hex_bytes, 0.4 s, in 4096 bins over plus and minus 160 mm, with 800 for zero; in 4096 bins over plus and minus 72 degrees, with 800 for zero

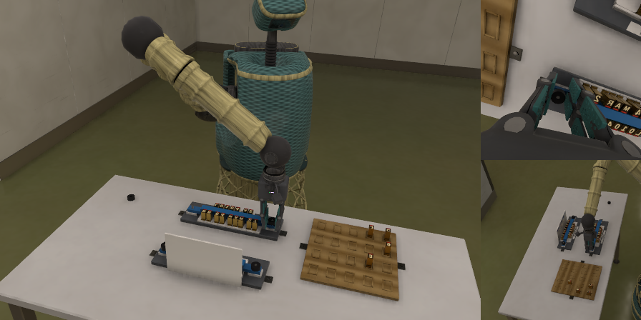R 111 768 1009, 1 100 -1, -97 2 22, 25. Base. Camera 1703, 1 49 87, 100 -2 0

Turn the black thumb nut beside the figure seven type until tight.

7F47E38037F47FD73CA45800800800
